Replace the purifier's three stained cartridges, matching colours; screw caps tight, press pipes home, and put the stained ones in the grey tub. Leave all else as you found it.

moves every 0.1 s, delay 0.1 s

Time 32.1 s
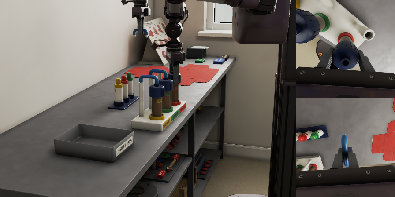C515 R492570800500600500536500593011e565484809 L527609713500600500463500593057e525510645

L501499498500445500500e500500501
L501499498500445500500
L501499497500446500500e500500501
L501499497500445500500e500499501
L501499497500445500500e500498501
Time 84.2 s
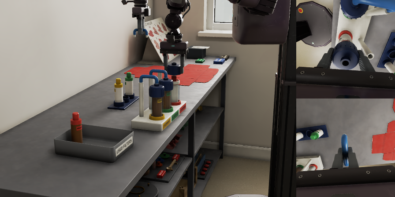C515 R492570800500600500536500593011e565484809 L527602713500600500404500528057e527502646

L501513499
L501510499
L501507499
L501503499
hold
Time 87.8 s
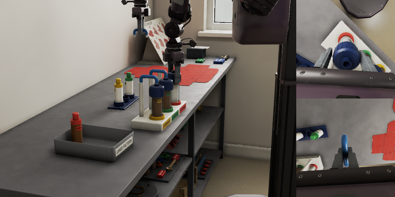C515 R492570800500600500536500593011e565484809 L527609713500600499545499411065e535485660

L501500499500446500500
L501500499500445501500
L501499499500445501500
L501499500500445500500
L501500499500445500500
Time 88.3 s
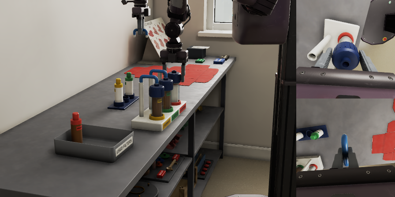C515 R492570800500600500536500593011e565484809 L527608713500600500600500494065e529495653

L501500499500446500500e494515493
L501499499500445501500
L501499499500445501500
L501500499500445500500
L501500499500446500500
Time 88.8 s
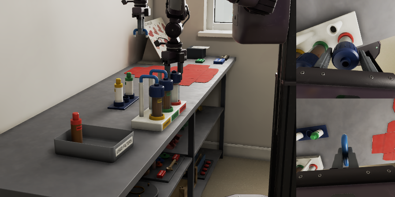C515 R492570800500600500536500593011e565484809 L527609713500600500555500584065e526504648

L501500499500446500500e497515495
L501499500500445500500
L501499500500445501500
L501500499500445501500e500504502
L502500499500445500500e500501501
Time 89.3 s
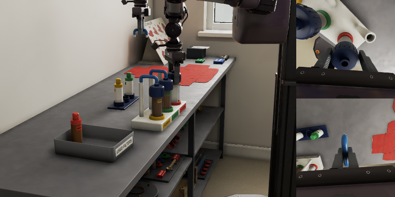C515 R492570800500600500536500593011e565484809 L527609713500600500455500589065e525510645

L502499499500446500500e500500501
L501499498500445500500e500501501
L501499499500445500500e500499501
L501500499500445500500e500500502
L501500499500445500500e500499501
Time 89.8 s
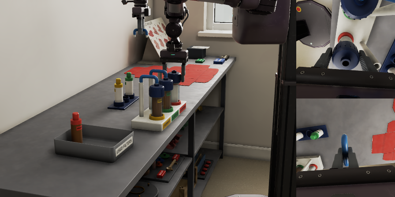C515 R492570800500600500536500593011e565484809 L527609713500600500400500506065e525510646

L501500499500445500500e500501501
L501499499500446500500
L501499499500449500500
L501499499500468500500e499507498
hold
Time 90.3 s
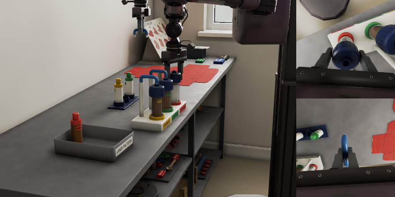C515 R492570800500600500536500593011e565484809 L527609713500600500439500420065e525513644

L501500499500499500500
L501500499500500500484
hold
hold
hold
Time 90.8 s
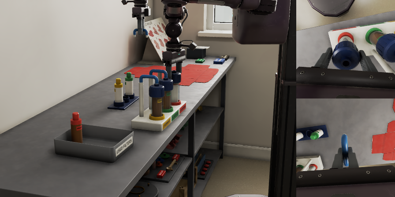C515 R492570800500600500536500593011e565484809 L527609713500600500443500418065e525513645

hold
hold
L502499499500504500500
L502499499500523500500
L502499499500544500500
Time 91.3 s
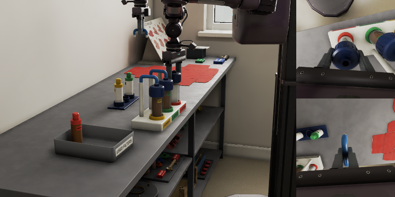C515 R492570800500600500536500593011e565484809 L527609713500600499431500428057e525512645

L502499499500553500500e502484507
L502499499500555500500
L501499499500555500500
L501499499500555500500e503485507
L501499499500555500500
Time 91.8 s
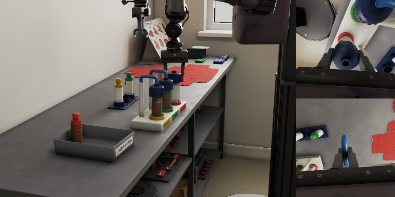C515 R492570800500600500536500593011e565484809 L527609713500600499403500523057e526504648

L501499499500555499500
L501499499500555499500e505483510
L500499499500555499500
L500499499500554499500
L500499499500554499500
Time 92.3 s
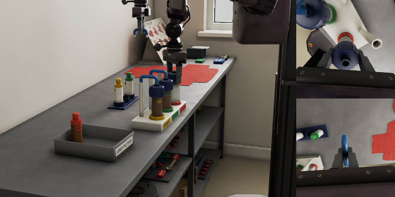C515 R492570800500600500536500593011e565484809 L527609713500600500471500596057e529495652

L500499500500555500500e508483514
L500499500500555500500
L500499500500555500500
L500499500500555500500
L500499500500555500500
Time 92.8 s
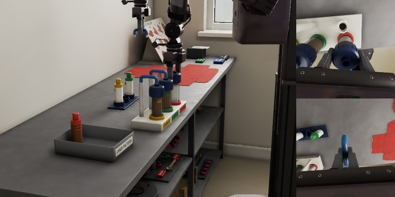C515 R492570800500600500536500593011e565484809 L527609713500600500568500573057e533487658

L500499500500555500500e503496507
L500499501500554500500e499502502
L501499501500555500500e499503501
L501499501500555500500e500502502
L501499501501555500500e499502501
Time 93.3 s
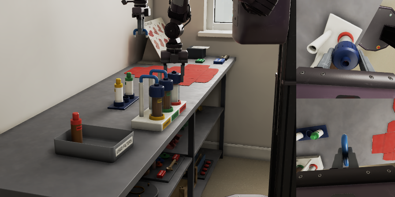C515 R492570800500600500536500593011e565484809 L527609713500600499597500478057e535485660

L501499501501555500500e498503499
L501499501500555500500e499502501
L501499501500555499500e500501502
L502499501500551499510
L502499500500532499508
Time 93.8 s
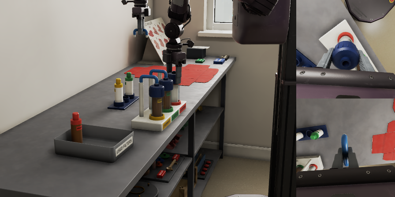C515 R492570799500600500536500593011e565484809 L527609713500600499531500405057e535484661

L502499500
hold
hold
L501500499500500500500
hold
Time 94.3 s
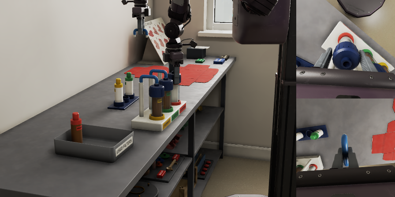C515 R492570800500600500536500593011e565484809 L527609713500600499522499402065e536484662

hold
hold
L501499499
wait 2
L501499499500477500500
L501499499500453500500
L501500499500445501500
L501500499500445501500
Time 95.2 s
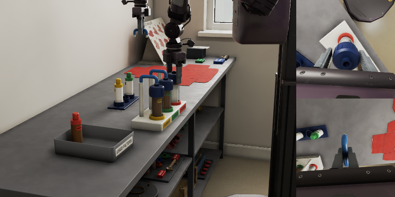C515 R492570800500600500536500593011e565484809 L527609713500600499563499422065e532489658

L501500499500446500500
L501499499500446500500
L501499499500445501500
L501500499500445501500e494515492
L501500499500445500500
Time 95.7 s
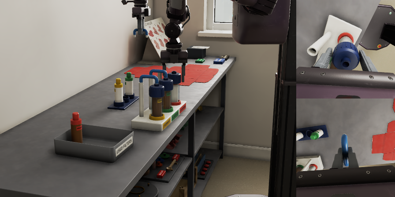C515 R492570800500600500536500593011e565484809 L527609713500600499599500515065e528498651

L501499499500445500500
L501499499500446501500
L501500499500446501500
L501500499500445500500e497515494
L501499499500445500500
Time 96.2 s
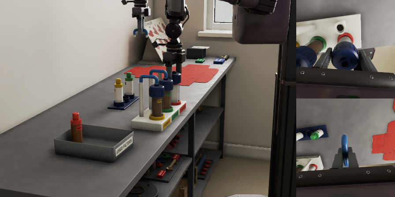C515 R492570800500600500536500593011e565484809 L527609713500600500536500593065e526507647

L501499499500445500500
L501500499500445500500e499510499
L501500498500446500500e500501501
L502499499500446500500e500501502
L501499499500445500500e500500502
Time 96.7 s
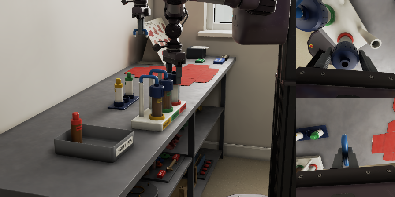C515 R492570800500600500536500593011e565484809 L527609713500600500438500578065e525511645

L501500499500445500500e500501502
L501499499499445500500e500499503
L501499499500445500500
L501499499500445501500e500501501
L502500499500445500500e500499501
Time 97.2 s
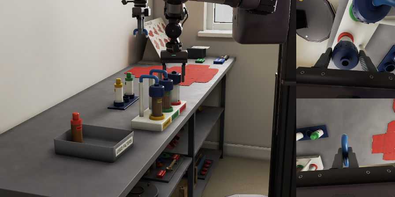C515 R492570800500600500536500593011e565484809 L527609713500600500401500485065e525511645

L501499499500446500500e500500501
L501500499500449500500e500501501
L501500499500468500500
hold
hold
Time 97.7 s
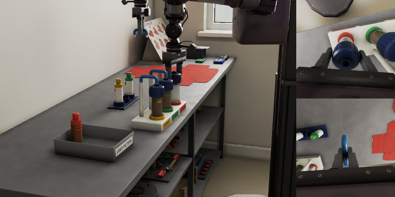C515 R492570800500600500536500593011e565484809 L527609713500600500443500418065e525511645

L501499499500500500484
hold
hold
hold
hold
hold
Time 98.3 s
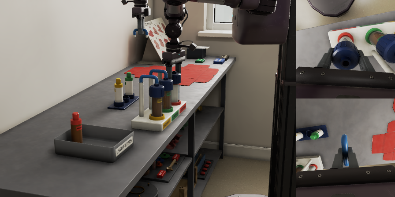C515 R492570800500600500536500593011e565484809 L527609713500600499443500418057e525511645

L502499499500504500500
L502499499500524500500
L502499499501544500500e502488506
L502500499500553500500
L501500499500554500500
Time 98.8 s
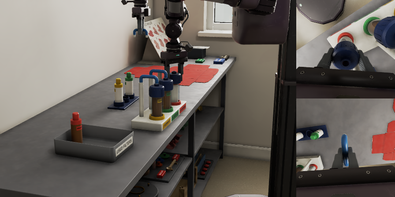C515 R492570800500600500536500593011e565484809 L527609713500600499408500461057e526507647

L501500499501555500500e503486506
L501500499500555499500
L501500499500555499500e504484509
L501500499500555499500
L501500499500555499500
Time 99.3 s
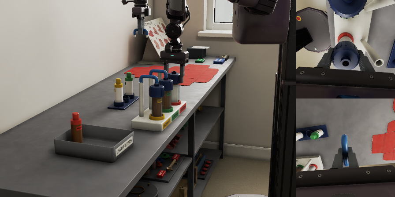C515 R492570800500600500536500593011e565484809 L527609713500600500420500560057e528498651

L501500499500555499500e506485510
L500499499500554499500
L500499500500554499500e508484514
L500499500499555500500
L500499500500555500500
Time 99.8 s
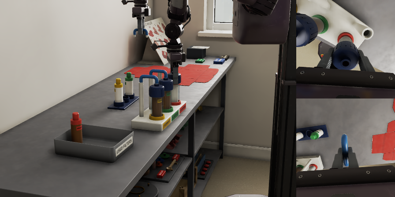C515 R492570799500600500536500593011e565484809 L527610713500600500512500599057e532489657

L500499500500555500500
L500499500500555500500e505494509
L500499500500555500500e500501503
L500499500500554500500e498504500
L500499501500555500500e499503502
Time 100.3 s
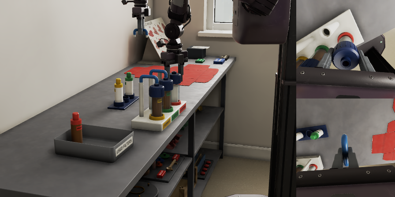C515 R492570800500600500536500593011e565484809 L527610713500600500592500539057e534486660

L501499501500555500500e500502502
L501499501500555500500e499503501
L501499501500554500500e500501503
L501499501500554500500e499502502
L501499501500555500500e499502501
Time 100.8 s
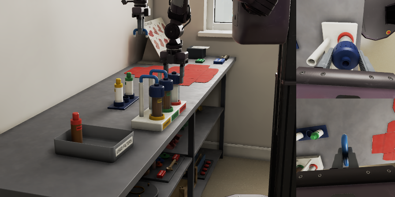C515 R492570800500600500536500593011e565484809 L527610713500600500580500440057e534486660

L501499501500555500500e501500503
L502499501500551500510
L502499500500532500508
hold
L502499500
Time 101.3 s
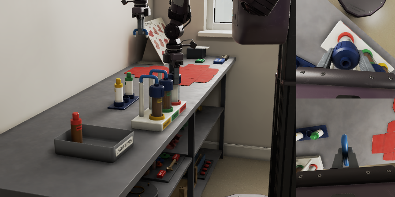C515 R492570800500600500536500593011e565484809 L527610713500600500522500402067e536484662

L501500499500500500500
L500500499
hold
hold
hold
hold
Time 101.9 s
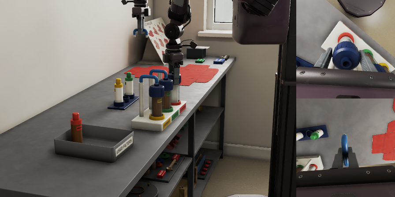C515 R492570800500600500536500593011e565484809 L527610713500600500522500402065e536484662

hold
L501499499500477500500
L501499499500455500500
L501499499500447500500
L501500499500447500500
L501500499500447501500
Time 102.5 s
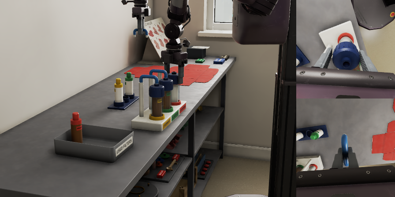C515 R492570800500600500536500593011e565484809 L527610713500600500582499443065e531491656

L501499499500447501500
L501499499500447500500e493515491
L501500499500447500500
L501500499500446501500
L501500499500446500500
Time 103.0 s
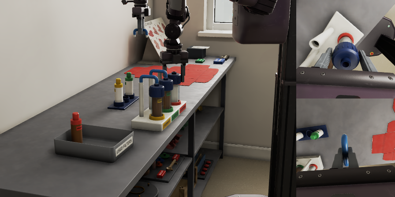C515 R492570800500600500536500593011e565484809 L527610713500600499591500540065e527500651

L501499499500447500500e496515493
L501499499500447500500
L501499499500447501500
L501500499500447501500
L501500499500447500500e498514497
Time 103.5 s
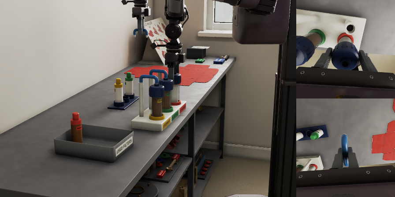C515 R492570800500600500536500593011e565484809 L527610713500600500514500599065e525508647

L501499499500447500500
L501499499500447500500e500506501
L502500499500447500500e500502501
L502499499500447500500e500499501
L501499499500446500500e500500502
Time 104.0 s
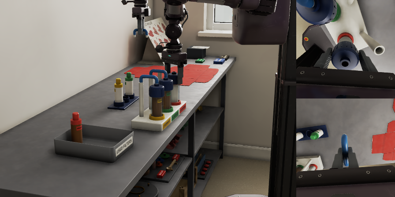C515 R492570800500600500536500593011e565484809 L527610713500600500423500564065e525511645

L501500499500447500500e500502502
L501500499500447500500e500501502
L501499499500447500500e500502501
L501499499500447500500e500501501
L501499499500447500500e500504502
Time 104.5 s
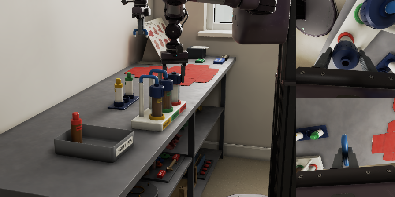C515 R492570800500600500536500593011e565484809 L527610713500600500405500468065e525511645

L501499499500450500500e500503502
L501500499500469500500
hold
L501499499500498500500
L501499499500500500484
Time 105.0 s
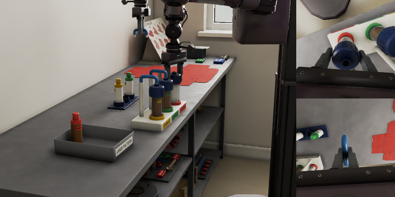C515 R492570800500600500536500593011e565484809 L527610713500600500431500428065e525512645

hold
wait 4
L502499499500500500491
hold
hold
L502499499500521500500
